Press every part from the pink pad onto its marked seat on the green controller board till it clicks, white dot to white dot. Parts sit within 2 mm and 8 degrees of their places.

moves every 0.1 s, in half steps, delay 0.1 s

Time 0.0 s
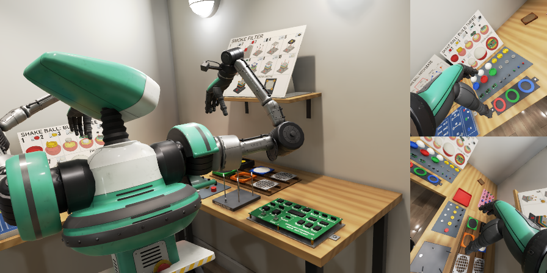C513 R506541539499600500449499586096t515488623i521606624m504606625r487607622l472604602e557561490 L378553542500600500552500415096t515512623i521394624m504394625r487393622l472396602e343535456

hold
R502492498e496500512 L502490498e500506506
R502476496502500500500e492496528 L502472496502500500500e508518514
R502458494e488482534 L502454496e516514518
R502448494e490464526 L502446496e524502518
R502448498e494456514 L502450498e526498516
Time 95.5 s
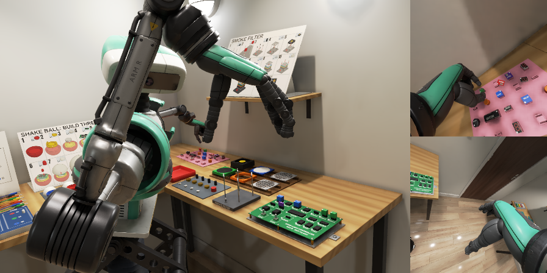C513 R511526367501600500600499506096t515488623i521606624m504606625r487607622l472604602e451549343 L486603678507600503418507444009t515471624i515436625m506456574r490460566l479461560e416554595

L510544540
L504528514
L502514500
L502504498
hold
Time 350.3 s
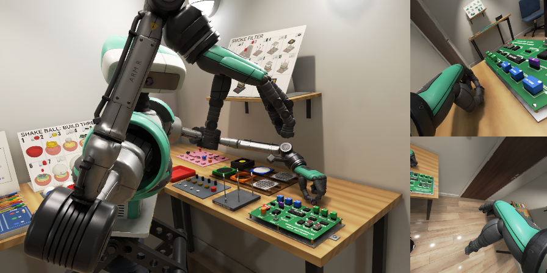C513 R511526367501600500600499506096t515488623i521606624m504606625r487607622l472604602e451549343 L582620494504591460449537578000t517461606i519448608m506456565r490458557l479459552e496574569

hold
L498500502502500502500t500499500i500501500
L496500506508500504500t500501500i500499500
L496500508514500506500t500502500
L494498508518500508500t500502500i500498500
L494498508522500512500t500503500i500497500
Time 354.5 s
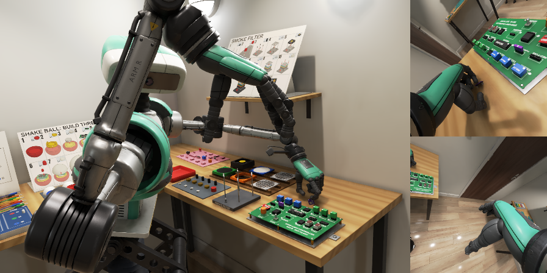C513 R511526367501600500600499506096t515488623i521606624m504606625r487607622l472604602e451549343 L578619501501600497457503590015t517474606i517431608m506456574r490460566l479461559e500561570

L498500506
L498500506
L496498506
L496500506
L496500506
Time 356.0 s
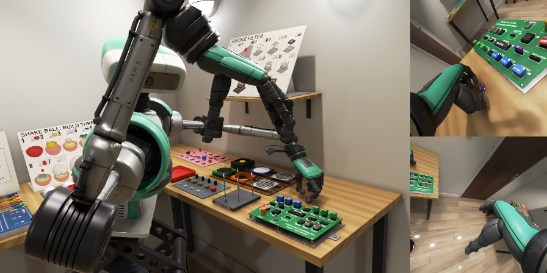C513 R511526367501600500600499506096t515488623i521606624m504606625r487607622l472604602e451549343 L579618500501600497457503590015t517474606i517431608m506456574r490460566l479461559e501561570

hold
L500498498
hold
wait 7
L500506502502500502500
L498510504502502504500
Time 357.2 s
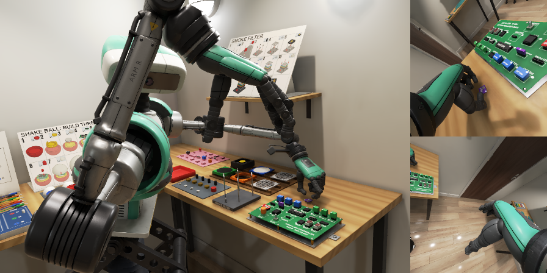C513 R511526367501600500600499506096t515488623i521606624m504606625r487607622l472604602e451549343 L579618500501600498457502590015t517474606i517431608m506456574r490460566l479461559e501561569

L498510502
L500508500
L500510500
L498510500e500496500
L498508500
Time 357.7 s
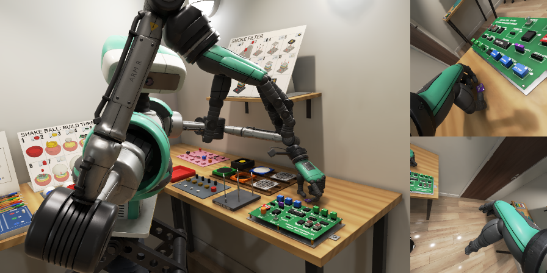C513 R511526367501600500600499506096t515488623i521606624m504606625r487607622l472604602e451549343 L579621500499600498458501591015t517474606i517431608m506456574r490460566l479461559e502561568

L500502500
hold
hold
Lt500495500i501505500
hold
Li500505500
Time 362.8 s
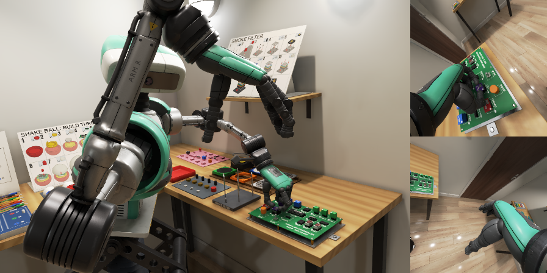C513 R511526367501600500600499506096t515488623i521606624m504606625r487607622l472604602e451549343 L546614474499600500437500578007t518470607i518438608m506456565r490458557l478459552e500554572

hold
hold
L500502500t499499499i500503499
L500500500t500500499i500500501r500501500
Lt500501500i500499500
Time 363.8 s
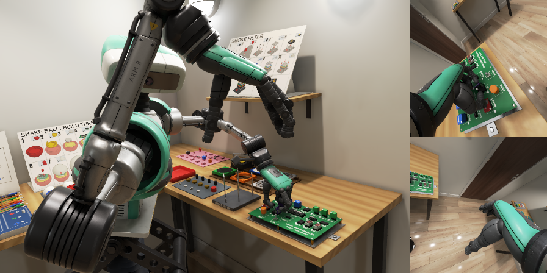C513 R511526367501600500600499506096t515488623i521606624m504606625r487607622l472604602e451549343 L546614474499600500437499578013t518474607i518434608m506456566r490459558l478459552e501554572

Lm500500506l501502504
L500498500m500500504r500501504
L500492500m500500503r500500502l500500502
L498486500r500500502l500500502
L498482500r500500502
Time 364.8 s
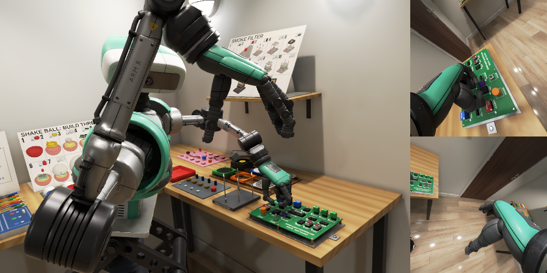C513 R511526367501600500600499506096t515488623i521606624m504606625r487607622l472604602e451549343 L546611475501600499426502567007t518469607i518438608m506457574r490460566l478461559e500554572

L496502500498458494500t500498500i500505500
L496502500498458494500t500497500i500504500e510510486
L498500500498464496500t500496500
L498500500498472496500t500496500
L498500500500484498500
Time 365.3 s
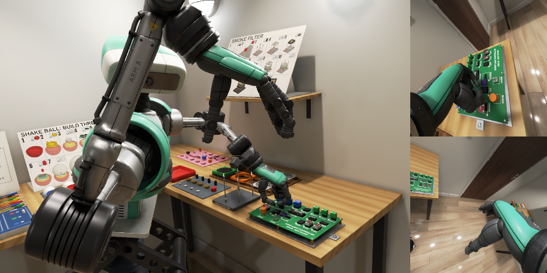C513 R511526367501600500600499506096t515488623i521606624m504606625r487607622l472604602e451549343 L546611475506600497407507537000t518465607i518444608m507457574r490460566l478461559e502557569

L500500500500494500500t500501499i500502499
Lt500499498i501504498m500500498r500499498l501500499
Lt500501500i500500499m500500501r500499500l501500501
Lt500498499i500501499m499500500r500500499l501500500
Lt500499501i500498501m500500501r500501501l500500501
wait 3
L498488500t500504500i499495500
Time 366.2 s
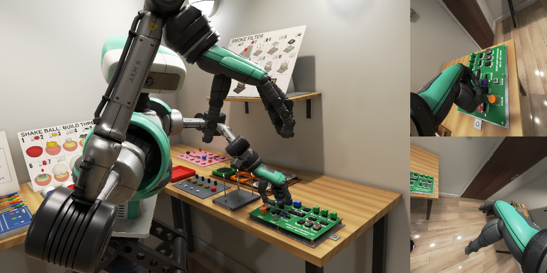C513 R511526367501600500600499506096t515488623i521606624m504606625r487607622l472604602e451549343 L546611475506600498407507535000t518463607i519444608m507457574r490460566l479461560e502557569

L498476500
L500472502i499496500
L500472502
L500478500
L500484500
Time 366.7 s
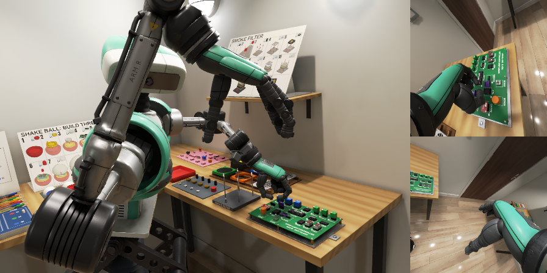C513 R511526367501600500600499506096t515488623i521606624m504606625r487607622l472604602e451549343 L545606475506600497407507535004t518467607i518439608m507457574r490460566l479461560e502555569

hold
hold
hold
Lt500501501i500498502
Lt500508509i498490511
Lt500522517i497474517
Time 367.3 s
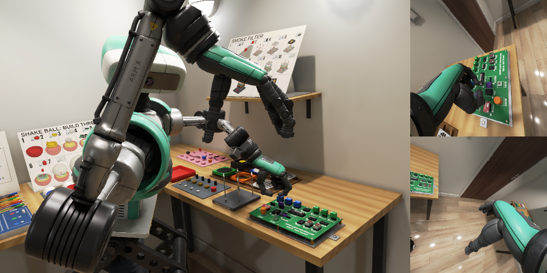C513 R511526367501600500600499506096t515488623i521606624m504606625r487607622l472604602e451549343 L546604475506600497407507535005t518468608i518437610m507457574r490460566l479461560e503554569

Lt501537515i498465512
Lt500535506i500472503
Lt497522500i500484499
Lt497509498i500493499
hold
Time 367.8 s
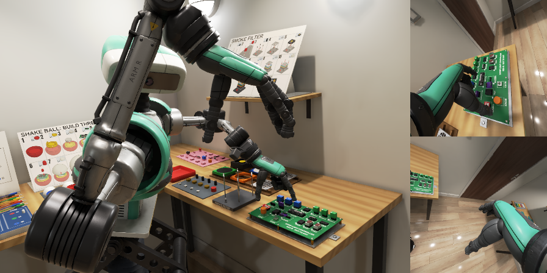C513 R511526367501600500600499506096t515488623i521606624m504606625r487607622l472604602e451549343 L546604475506600497407507535070t516511623i515395624m507457574r490460566l479461560e503554569

Li500499500
Lt499496501i500501500
Lt500488502i500506502
L500498500500498500500t500483501i500510501
L500496500498494500500t500486500i500511500
L500496500494490498500t500489500i500509500
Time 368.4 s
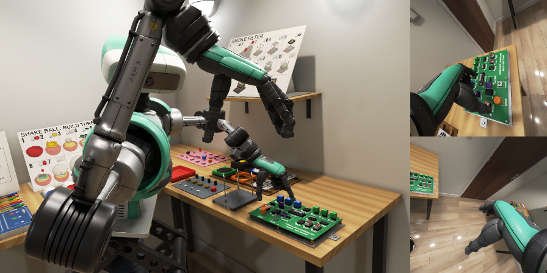C513 R511526367501600500600499506096t515488623i521606624m504606625r487607622l472604602e451549343 L546604475506600498406507534056t515501625i515403626m507457574r490460566l479461560e503554569

L500496500494486498500t500489500i500510500e502498496
L500494500492482498500t500486500i500511500
L500492498490480498500t500488500i500509500
L500492500490478498500t500491500i500510500
L502492500488474498500t500492500i500512500
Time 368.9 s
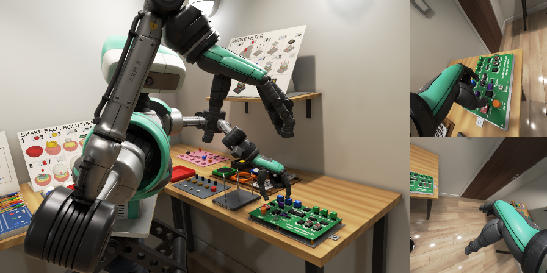C513 R511526367501600500600499506096t515488623i521606624m504606625r487607622l472604602e451549343 L546602474509599491402510518025t515479624i515421626m507457574r490460566l479461560e503556568

L502492498486472498500t500502500i500504500
L500494498486470498500t500495499i500507499m500500499r500499499l500500499
L500494500486468498500t500498500m499500500r500499500l501500500
L500496500484466498500t500498499i500504499e508510486
L500500498484466498500t500501500i500499500m500500501
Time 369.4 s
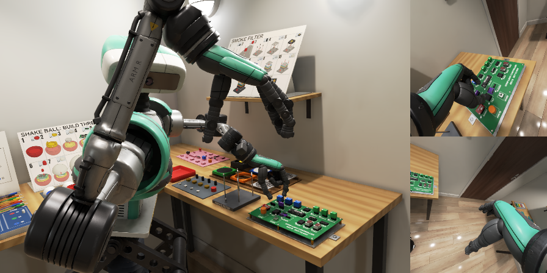C513 R511526367501600500600499506096t515488623i521606624m504606625r487607622l472604602e451549343 L546600474514597482401513492014t515474624i515432625m506457573r490460566l479461559e504559566

L502502498484466496500t500499500i500501500
L500504498484464496500t500495499i500505499m500500499r500500499l500500499
L500508498484466498500t500493499i500507499m500500497r500500497l500500497
L500510498484468498500t500502501i500498501m500500499r500501500l500500499
L500512498486468498500t500502501i500498501m500500502r500500501l500500501e504518478
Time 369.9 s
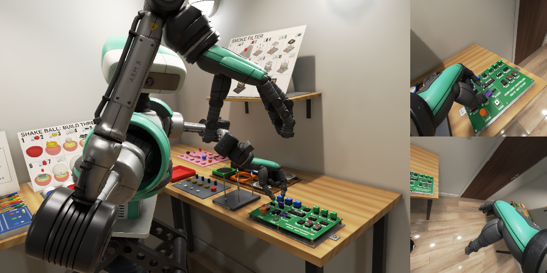C513 R511526367501600500600499506096t515488623i521606624m504606625r487607622l472604602e451549343 L547601473525593472411510455007t515469623i515437624m506457572r490460564l479461558e506566560

L500514498486468498500i500498501r500500502e504518476
L500512498488470498500
L498514498488474498500
L500512498488478498500
L500512500490480498500
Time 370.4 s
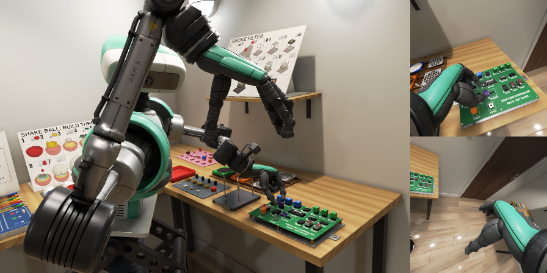C513 R511526367501600500600499506096t515488623i521606624m504606625r487607622l472604602e451549343 L547605472535588469427505432011t515472624i516434626m506457574r490460566l479461559e506571554

L500508500494484498500
L500506498494486498500
L500504498496490500500
L500504500498494500500
hold
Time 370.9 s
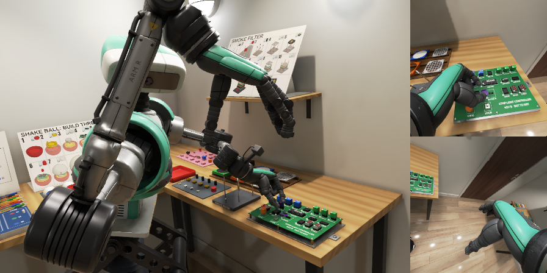C513 R511526367501600500600499506096t515488623i521606624m504606625r487607622l472604602e451549343 L547607472540586468436501423011t515472624i516434626m506457574r490460566l479461559e506575551

L500500500
hold
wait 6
L502504500500506500500
L504510500498512500500
L504512500498516500500e496492522
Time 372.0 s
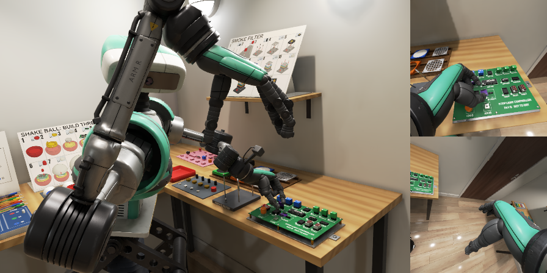C513 R511526367501600500600499506096t515488623i521606624m504606625r487607622l472604602e451549343 L548608472539586467435501424011t515472624i516434626m506457574r490460566l479461559e505575553

L504512500500516498500
L504514498
L504514496
L502512496
L500510498
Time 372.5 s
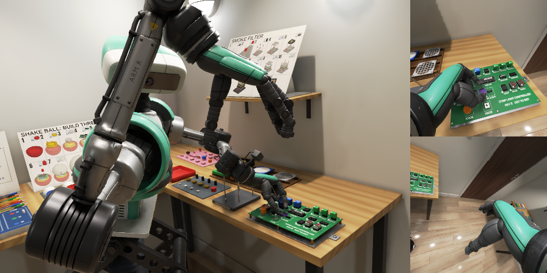C513 R511526367501600500600499506096t515488623i521606624m504606625r487607622l472604602e451549343 L549611471537586464428501430011t515472624i516434626m506457574r490460566l479461559e504574555

L500508500
hold
L500502500
Lt500497500i500504500
Lt500495500i500506500
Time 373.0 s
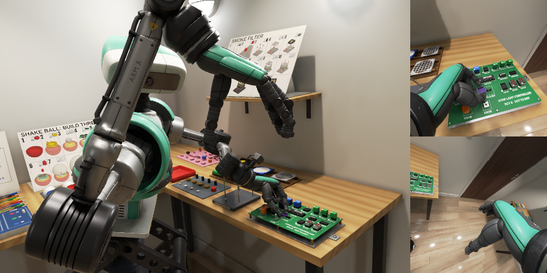C513 R511526367501600500600499506096t515488623i521606624m504606625r487607622l472604602e451549343 L549613471537586464428501430011t515472624i516434626m506457574r490460566l479461559e504575555

Li500507500
Lt500498500
Lt500497499i501506498m500500499r500500499
Lt500494498i501507497m500500497r500500497l500500498
Lt500492498i501507498
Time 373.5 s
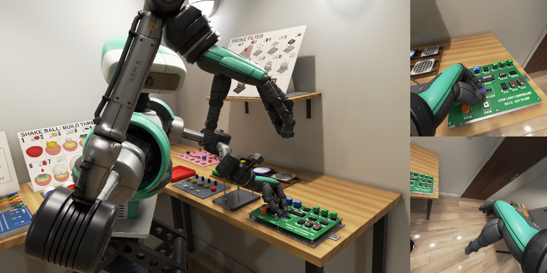C513 R511526367501600500600499506096t515488623i521606624m504606625r487607622l472604602e451549343 L549613471537586464429501430006t515470625i515439626m506457574r490460566l479461559e504575555

Lm500500497r500500497l501500497
Lm500500497r500500497
Li501507498m500500497r500500497l500500498
hold
Lm500500497r500499498l500499498
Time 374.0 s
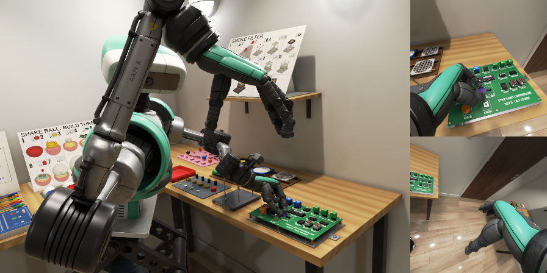C513 R511526367501600500600499506096t515488623i521606624m504606625r487607622l472604602e451549343 L549613471537586464429501430006t515469624i515440626m506456569r490460561l479461555e504575555

L500496500
L500494500
L500490500
L500486500
L500482500
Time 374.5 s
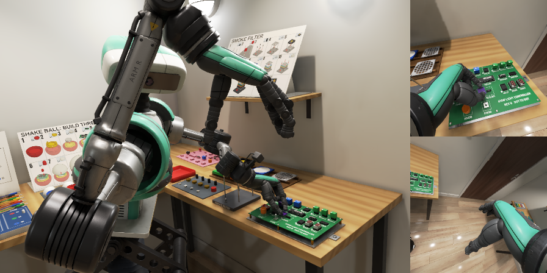C513 R511526367501600500600499506096t515488623i521606624m504606625r487607622l472604602e451549343 L549611471537586464429501430006t515469624i515440626m507456567r490459559l479460554e504575555

L500480500
L500480500
L500484500
L498490500
hold
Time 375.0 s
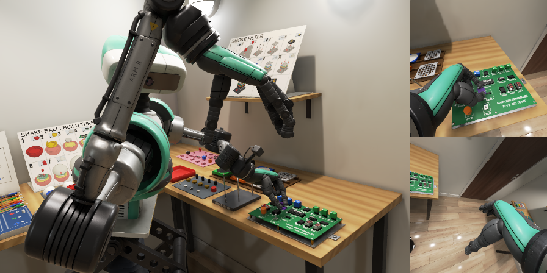C513 R511526367501600500600499506096t515488623i521606624m504606625r487607622l472604602e451549343 L549607471537586464429501430006t515469624i515440626m507456567r490459559l479460554e505573555

hold
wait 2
L504498502502502502500
L506498504504504502500e504486502
L510494506510506502500t502493498r499499499
L512492508514508504500
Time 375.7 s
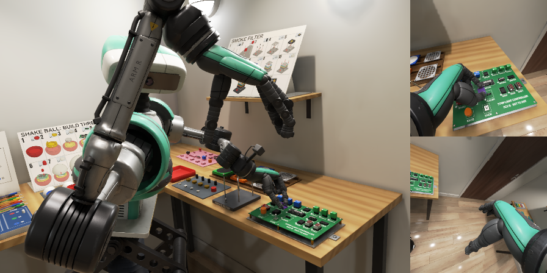C513 R511526367501600500600499506096t515488623i521606624m504606625r487607622l472604602e451549343 L550606472535587466427503432006t515469624i515440626m507456567r490459559l479460554e506571555

L516490510518510506500
L522488512522514506500
L528486514526516508500
L530486518530518508500
L532486518534520510500
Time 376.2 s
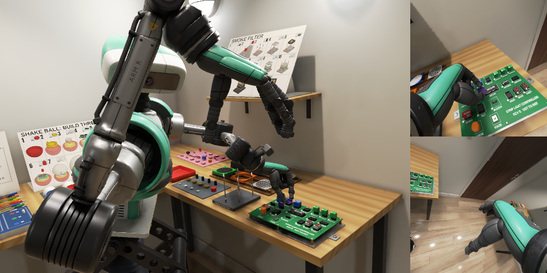C513 R511526367501600500600499506096t515488623i521606624m504606625r487607622l472604602e451549343 L556603476526595483418512444005t516469624i515440626m507456567r490458559l479460554e508564554

L534488518536522510500e514458490
L536492520538524510500
L538494522540524510500
L540502522542524512500
L540508522542524512500
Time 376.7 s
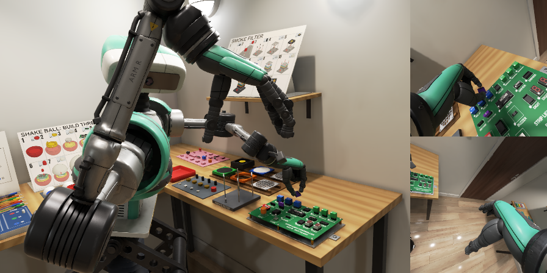C513 R511526367501600500600499506096t515488623i521606624m504606625r487607622l472604602e451549343 L566602483515598515407519470005t516469624i515440626m507456567r490458559l479460554e512555550

L538514522540524510500
L536518522540524510500t499493499
L536522520538524510500e508484478
L534526520536522510500e508486476
L532528520534520510500
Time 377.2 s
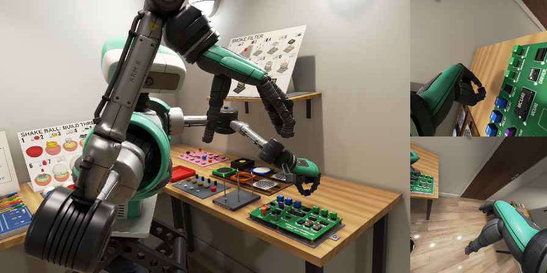C513 R511526367501600500600499506096t515488623i521606624m504606625r487607622l472604602e451549343 L576606489512589544401516496005t515469625i515440626m507456567r490458559l479460554e514551546

L528528516532520508500
L524526514528518506500
L520522514524514506500
L516518512518512506500
L514516508514510504500
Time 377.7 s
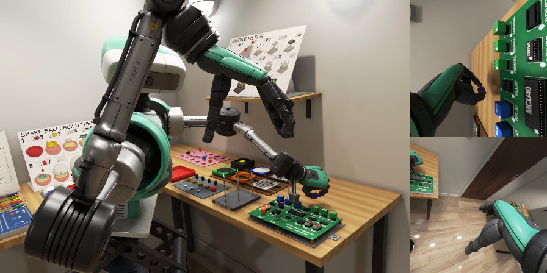C513 R511526367501600500600499506096t515488623i521606624m504606625r487607622l472604602e451549343 L583613494515574566401506515005t515469625i515440626m507456567r490458559l479460554e515551539

L510512506510508502500
L504506504506504502500
L502502502502502500500t502493498
L500500500
hold
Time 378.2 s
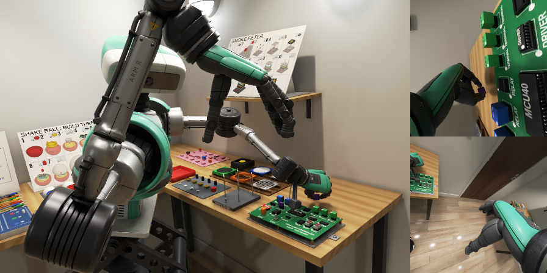C513 R511526367501600500600499506096t515488623i521606624m504606625r487607622l472604602e451549343 L585615496516570569402504520005t515469625i515440626m507456567r490458559l479460554e515552538

hold
hold
L500502500
L500506500t500494498i501506498
L500508500r500500501
L500508500m500500501
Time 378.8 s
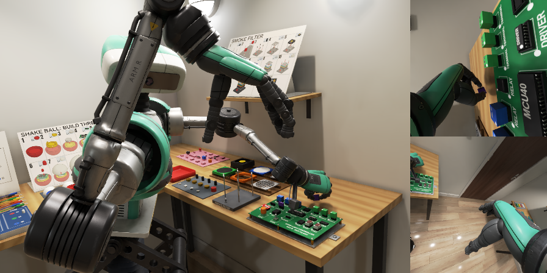C513 R511526367501600500600499506096t515488623i521606624m504606625r487607622l472604602e451549343 L585616496516571569402504520005t516469624i516440626m507456567r490458559l479460554e515553538

L500506500l500500501
L498506500t500494499
L498506500
Li501505499
L500502498
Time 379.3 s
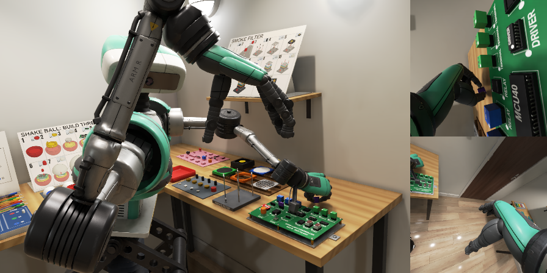C513 R511526367501600500600499506096t515488623i521606624m504606625r487607622l472604602e451549343 L585618495517571569402504520006t515469625i516440626m507456567r490458560l478460554e515554538

L500502498
L500502498
L500502498
L500502498
L500502498
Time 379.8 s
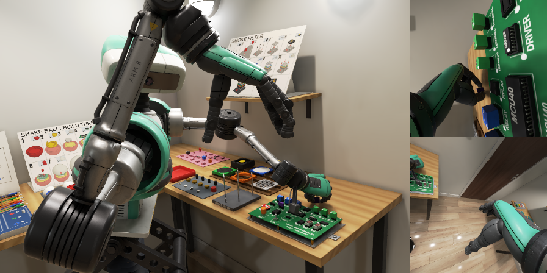C513 R511526367501600500600499506096t515488623i521606624m504606625r487607622l472604602e451549343 L585618495517571569402504520005t515468624i516439626m507456567r490458560l478460554e515554537

hold
hold
hold
hold
L500500498
L500502498
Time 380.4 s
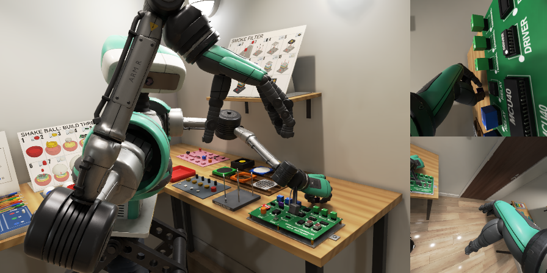C513 R511526367501600500600499506096t515488623i521606624m504606625r487607622l472604602e451549343 L585618494517571569402504520005t515468624i516439626m507456567r490458560l478460554e515554537

L500502498
Li500504499m500500501r500500501
hold
Lt500499501i500502501m500500507r500501506l501501505
hold
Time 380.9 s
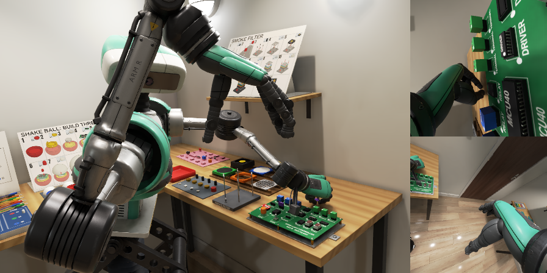C513 R511526367501600500600499506096t515488623i521606624m504606625r487607622l472604602e451549343 L585619494516571569402504520000t516463623i516446625m507456569r490459561l478460555e515554537

Lt499498501i500503501
L500498500t499504500i499494500
L500492500t500510500i499488499
L500486500t500512500i499486499
L500482502496500500500t500508500
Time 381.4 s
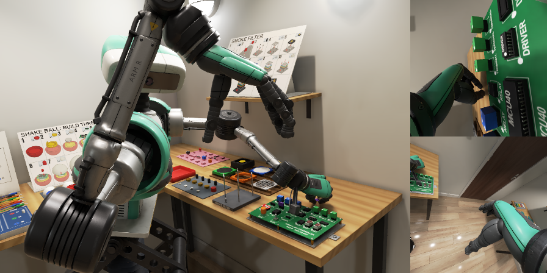C513 R511526367501600500600499506096t515488623i521606624m504606625r487607622l472604602e451549343 L585618494517571569402504520006t515469624i516439625m507456575r490459566l479461559e515554537

L500482504490498500500
L500484506484496502500
L500486508476496502500
L502482512468494502500
L502480512462494502500
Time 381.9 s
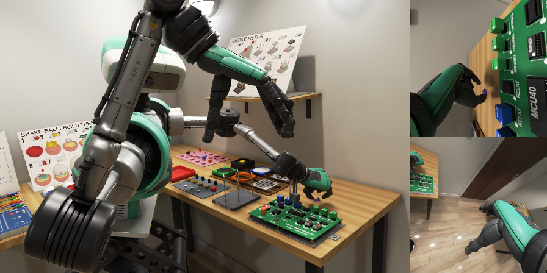C513 R512526367501600500600499506096t515488623i521606624m504606625r487607622l472604602e451549343 L585614495514580558402505516014t515474624i515433625m507456575r490459566l479461559e514552545

L502480514458494502500e482496558
L502482516452492504500e476498562
L502482518448490504500
L502486520444490504500
L502490522442492504500
